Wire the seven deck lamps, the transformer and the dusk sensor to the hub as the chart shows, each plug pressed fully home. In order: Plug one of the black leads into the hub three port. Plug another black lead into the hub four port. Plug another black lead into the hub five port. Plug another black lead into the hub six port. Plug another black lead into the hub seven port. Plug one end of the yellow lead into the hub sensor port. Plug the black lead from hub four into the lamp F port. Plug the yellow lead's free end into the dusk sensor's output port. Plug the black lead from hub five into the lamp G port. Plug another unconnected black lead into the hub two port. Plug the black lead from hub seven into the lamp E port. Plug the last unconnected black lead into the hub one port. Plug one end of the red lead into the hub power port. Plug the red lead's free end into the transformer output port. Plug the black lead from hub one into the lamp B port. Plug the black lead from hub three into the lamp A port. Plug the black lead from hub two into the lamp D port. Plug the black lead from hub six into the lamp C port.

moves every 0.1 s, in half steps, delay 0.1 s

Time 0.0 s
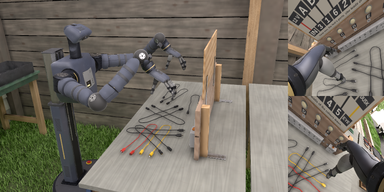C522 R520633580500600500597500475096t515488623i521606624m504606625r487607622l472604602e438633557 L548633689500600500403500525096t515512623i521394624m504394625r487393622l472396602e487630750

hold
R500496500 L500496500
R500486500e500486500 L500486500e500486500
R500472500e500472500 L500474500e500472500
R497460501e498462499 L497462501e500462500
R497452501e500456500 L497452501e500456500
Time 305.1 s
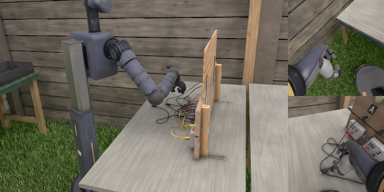C522 R552683702470588537591515538014t517527606i517567608m506543574r490540566l479539559e511648601 L433660790502591458434470432014t517473606i517433607m507457574r490460566l479461560e356650759

R477540500508448495500
R481542500509448496500
R483542501509450496500
R486542501509452496500
R487538502508454498500
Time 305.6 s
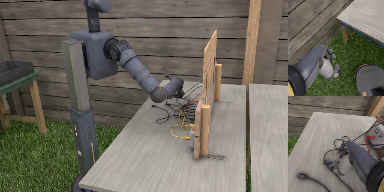C522 R544695701458587525559506580014t517527606i517567608m506543574r490540566l479539559e515643598 L433660790502591458434470432014t517473606i517433607m507457574r490460566l479461560e356650759

R491528504507464500500
R493518503505476499500
R497510501
hold
R500500500500500500500
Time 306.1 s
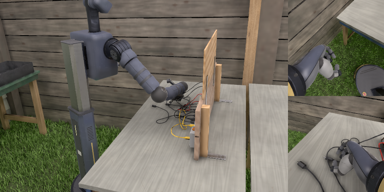C522 R542701701454587518539501592014t517527606i517567608m506543574r490540566l479539559e516645603 L433660790502591458434470432014t517473606i517433607m507457574r490460566l479461560e356650759

hold
R497502501
R483516506500496500500
R470532512500494500500
R473536510
R485530505500498500500
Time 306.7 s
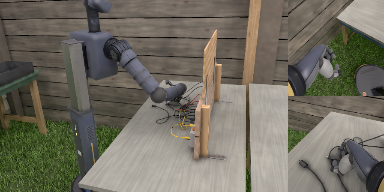C522 R539704703453587517537501593014t517527606i517567608m506543574r490540566l479539559e515647604 L433660790502591458434470432014t517473606i517433607m507457574r490460566l479461560e356650759

R496524502
R499520502
hold
Ri500499500
R497510501t498500501
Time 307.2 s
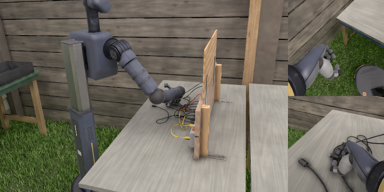C522 R537709703453587517536501593014t519527605i517568608m506543574r490540566l479539559e513649606 L433660789502591458434470432014t517473606i517433607m507457574r490460566l479461560e356649759

Rt497500502
R497510501t498499501i501496500
Ri501495500
hold
Ri500495500
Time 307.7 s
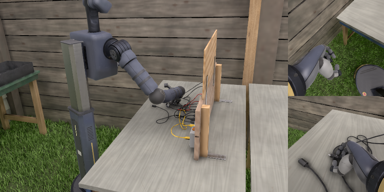C522 R537709703453587517536501593012t519527605i518564608m506543574r490540566l479539559e513649606 L433660790502591458434470432014t517473606i517433607m507457574r490460566l479461560e356650759

Ri500495500
Ri500495500
Rt499503500i501497498
Rt499512497i502490494m500500497r500500498l500501498
Rt501520493i504484489r500500497l500500497
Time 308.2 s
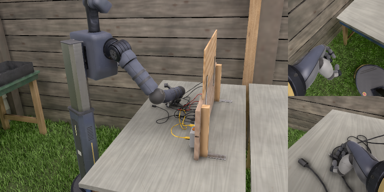C522 R537709703453587517536501593009t519527605i518559607m506543574r490540566l479539559e513649606 L433660790502591458434470432014t517473606i517433607m507457574r490460566l479461560e356650759

R499508502500500500500t500521492i503483490m500500497
Rt501520492i504483490m500500497r500500497l501500498
Ri504482489m500500497r500500497l501501498
Rt500520490i504481488m500500497l501501498
Rt500520489i504480487m500500497r500500497l500500498
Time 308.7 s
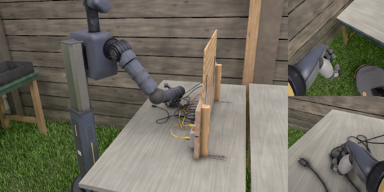C522 R537709703453587517536501593003t520533605i518557607m506543569r490540561l479540555e513649606 L433660789502591458434470432014t517473606i517433607m507457574r490460566l479461560e356650759

Rt500520489m500500497l500500498
Rm500500497r500500497l500500498
R499502502
R499494502t500520488i504479486m500501498r499501498l500501498
R499484502499500502500
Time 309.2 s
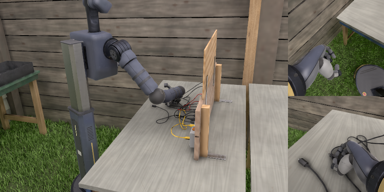C522 R537708703453587517536501593002t519533606i519558608m506544565r491540558l479540553e513649606 L433660790502591458434470432014t517473606i517433607m507457574r490460566l479461560e356650759

R500470500497502501500t501519489i504479486m500501498
R498456499493510500500t500515492i503483489m500501498r500501499l500501499
R494450499486518501500t500511495i502487493m500501498r500501498
R492450498478530506500t500511494i502486492
R491452495474540508500t501514492i502484490r500502499
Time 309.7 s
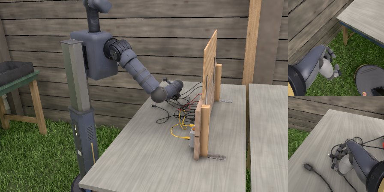C522 R536699703454588514545509589003t518533607i521557609m506545562r490541556l478542551e516645603 L433660790502591458434470432014t517473606i517433607m507457574r490460566l479461560e356650759

R493454489473546510500t502516491i500483489
R496454484474548512500t503518489i501481487m500500501
R497456477475548515500t503520487i504479485
R500460472478548517500t503522485i505478483
R503464467483548518500
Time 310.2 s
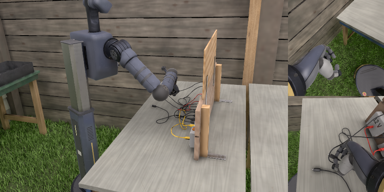C522 R535686699451586514575534557003t517533607i518556609m506545563r490543555l478542551e518641600 L433660790502591458434470432014t517473606i517433607m507457574r490460566l479461560e356650759

R504468463484550519500
R506470459487550518500
R509472457491550518500
R510476455494550518500
R510478455495550516500t503521487i504479485
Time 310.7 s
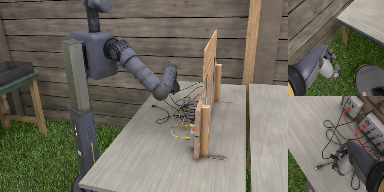C522 R537677688447580530585551513003t517534607i519557609m506546563r490543555l478542551e518638595 L433660790502591458434469432014t517473606i517433607m507457574r490460566l479461560e356650759

R512480456498550515500t503519488i504480486
R513482454501550514500t502514492i503484490m500500499
R514484453500552512500t502511494i502487492
R514484453501552510500
R514486453502552508500
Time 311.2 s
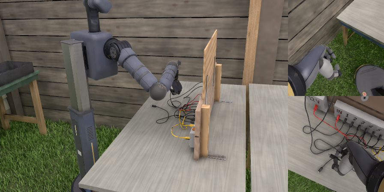C522 R541673678456574551576561476003t517534607i519556610m506546562r490543555l478542551e514633584 L433660790502591458434469432014t517473606i517433607m507457574r490460566l479461560e356650759

R516488454503552507500
R518490455504554505500
R518490457503554502500
R518492457502554501500t502513493i500486491m500500501
R520494458500554500500t502512494i500487492
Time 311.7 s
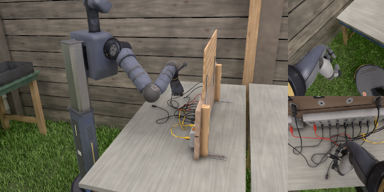C522 R547669666483570569552566446003t517533607i521556610m506545562r490543555l478542551e505632576 L433660790502591458434470432014t517473606i517433607m507457574r490460566l479461560e356650759

R521494461499556497500t502513493i500486491
R522494462498556496500t502512493i501487492
R526496464496556495500
R527496467495556497500
R527496470493558496500t502514492i498486490e513514522
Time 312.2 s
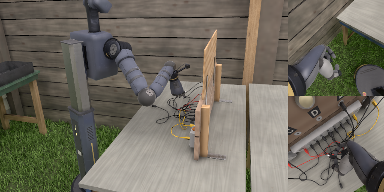C522 R555667654525571566515564425003t517533607i524556610m506546563r490543555l478542551e499637576 L433660790502591458434470432014t517473606i517433607m507457574r490460566l479461560e356650759

R531498472490558497500t503512494i497488492
R535500472490554497500e521524538
R536500475491548499500e511542556
R538502476493536500500e508536549
R539502477494522499500t502513493i503487492e511514528
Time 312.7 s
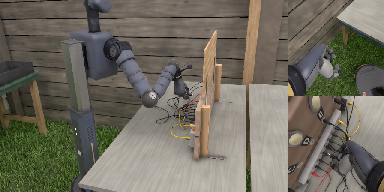C522 R565667646554574540478558422003t518533608i518556609m506546563r490543555l478542551e502644586 L433660790502591458434470432014t517473606i517433607m507457574r490460566l479461560e356649759

R538506479497510498500t502512493i503488493
R536508482
R527508486
R518506490
L500500500
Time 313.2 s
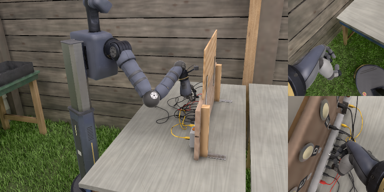C522 R575669641557575535473557422003t518533607i518556610m506546563r490543555l478542551e505645589 L433660790502591458434470432014t517473606i517433607m507457574r490460566l479461560e356649759

hold
R500500500
R500500500
R500500500501498503500
R505498496503490511500
R511496490506480517500
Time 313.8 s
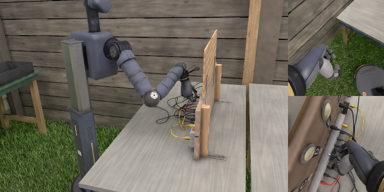C522 R575669640556575535473557422003t518533607i518556610m506546563r490543555l478542551e505645589 L433660790502591458434470432014t517473606i517433607m507457574r490460566l479461560e356649759

R512494488507476520500
R512494488507476520500
R518496490505486515500
R522498490
R518498492500498500500
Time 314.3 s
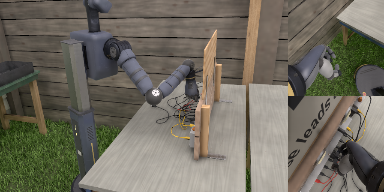C522 R578668638536580548478557421003t518533607i518556610m506546563r490543555l478542551e509641588 L433660790502591458434470432014t517473606i517433607m507457574r490460566l479461560e356649759

R515500495499500497500
R512500495498502496500
R509500496499504495500
R511498497497508489500t501513493i503487492
R513496498497510486500t501515491i503485490e498498496
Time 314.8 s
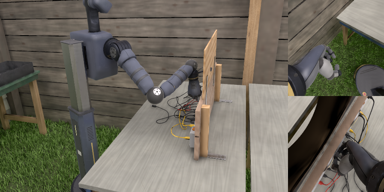C522 R582668637537580547478557420003t518533607i518556610m506546563r490543555l478542551e510640588 L433660790502591458434470432014t517473606i517433607m507457574r490460566l479461560e356649759

R515498498497510486500t502517489i504483488
R520498498497508486500t503519488i505481486
R521496496497506489500t504521487i505479485
R522494494t504522486i505477483
R519496495
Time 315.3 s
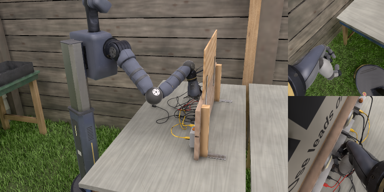C522 R584668636549577541478557421003t516534607i518557610m506546563r490543555l478542551e509641588 L432660790502591458434470432014t517473606i517433607m507457574r490460566l479461560e356649759

hold
hold
R517494499
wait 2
R508498498t503512494i503487492
R501500498t501500500i500499500
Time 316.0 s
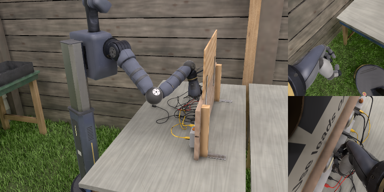C522 R584668636549577541477556421002t516534607i518557610m506546563r490543555l478542551e509640588 L432660790502591458434470432014t517473606i517433607m507457574r490460566l479461560e356649759

R500500500t500498500i500501500
Rt500497501i500503500
Rt500496500i500504500
R499500502t500492499i499510498m500499503r500499502l500499501
R494494499t501493500i499510498m500499506r500498506l501498505
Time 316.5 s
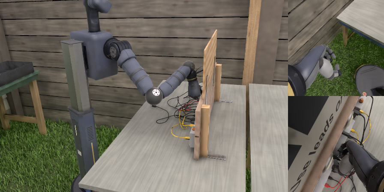C522 R584668636550576541478557421007t516531608i518560610m506546563r490543555l478542551e509641587 L433660790502591458434470432014t517473606i517433607m507457574r490460566l479461560e356649759

R488486493t501498499i499506498r500499504l500499504
R480476490500494500500i500501499m500500506r500498504l501498504
R471466494497488501500m500500505r500499505l500499504
R463466504493474500500m500499505l501499504
R458472517491462499500r500500504e492476470
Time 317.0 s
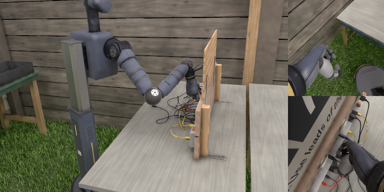C522 R580663634548577543482556419015t517527606i517568608m506544571r490540562l479539556e507640585 L433660790502591458434470432014t517473606i517433607m507457574r490460566l479461560e356649759

R452484530489454498500
R450496538488448497500l500500501
R448506544488446497500
R449510547489446496500
R451514548490448494500e497482482
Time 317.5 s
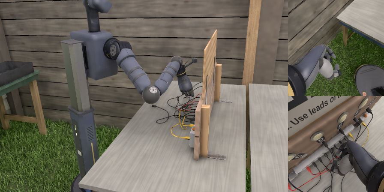C522 R566660643529581551520547414014t517527606i517567608m506543574r490540566l479539559e504635578 L433660790502591458434470432014t517473606i517433607m507457574r490460566l479461560e356649759

R453516549490448494500e501480482
R455518548491446492500e503482488
R454522550492446493500e502484489
R454522550493448491500e504486493
R456522551494448490500
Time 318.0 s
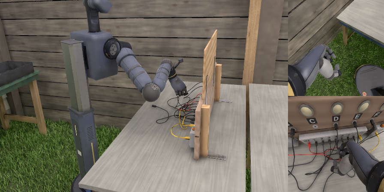C522 R554665655510585552559537428014t517527606i517567608m506543574r490540566l479539559e505630574 L433660790502591458434470432014t517473606i517433607m507457574r490460566l479461560e356649759

R457526549497446489500
R457526549497446489500
R457528549497448489500
R458528552500448488500
R459530550502446489500e506502506
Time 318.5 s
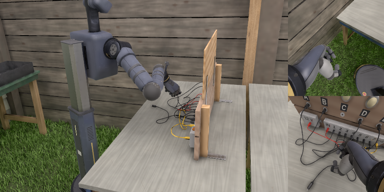C522 R540672669491587548592526470014t517527606i517567608m506543574r490540566l479539559e506629574 L433660790502591458434470432014t517473606i517433607m507457574r490460566l479461560e356649759

R459532550502446489500e508502507
R461534549504448489500e504506509
R462536547504448489500e503510511
R462536547506448490500e506512513
R462538547508448491500e510512515
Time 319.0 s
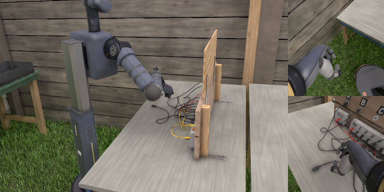C522 R528682683478588542597515519014t517527606i517567608m506543574r490540566l479539559e507631577 L433660790502591458434470432014t517473606i517433607m507457574r490460566l479461560e356649758

R466544542508448491500
R470550538510448492500
R476554532510448494500
R483554525509452496500
R492544514507466497500
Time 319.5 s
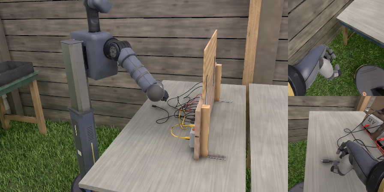C522 R518693693467588535580506560014t517527606i517567608m506543574r490540566l479539559e511634582 L433660790502591458434470432014t517473606i517433607m507457574r490460566l479461560e356649759

R498530508505478499500
R501514503
hold
R498500499500500500500
hold
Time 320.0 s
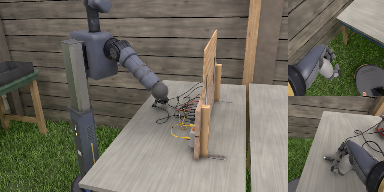C522 R516701696461587530563501578014t517527606i517567608m506543574r490540566l479539559e516633586 L433660790502591458434470432014t517473606i517433607m507457574r490460566l479461560e356649759

R496502502500498500500
R487514511500490500500
R477528519499484502500
R481532517499488502500
R488530509500496500500
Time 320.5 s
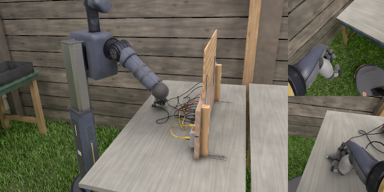C522 R513704697459587527558502582014t517527606i517567608m506543574r490540566l479539559e517634589 L433660790502591458434470432014t517473606i517433607m507457574r490460566l479461560e356649759

R495526501
R498520499
hold
Rm500500501
hold
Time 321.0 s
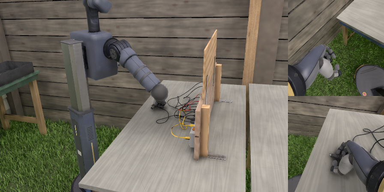C522 R511709699458587527556501583013t517527606i518567607m506543574r490540566l479539559e516637591 L433660789502591458434470432014t517473606i517433607m507457574r490460566l479461560e356649759

Rt500500501
Ri499501501
hold
Rt500504501i500497501
Rt500505501i500496501
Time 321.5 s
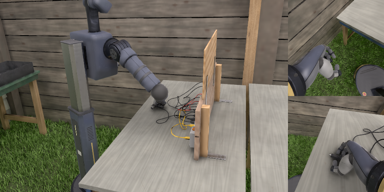C522 R511709699458587527556501583013t518527606i517567607m506543574r490540566l479539559e516637591 L433660790502591458434470432014t517473606i517433607m507457574r490460566l479461560e356649759

hold
Ri500496501
Rt499502500i500495501
hold
Rt499502499i500495500
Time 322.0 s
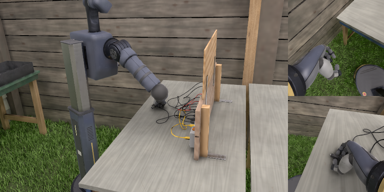C522 R512709699459587527556501583006t518532607i518562608m506543574r490540566l479539559e516637591 L433660790502591458434470432014t517473606i517433607m507457574r490460566l479461560e356649759

Rt500502498i501496498m500500499
Rt501511494i502489494m500500497r500500498l500501498
Rt502519489i504482489r500500497l501500497
Rt502520489i504482489m500500497
Ri504483490m500500497r500500497l501501497
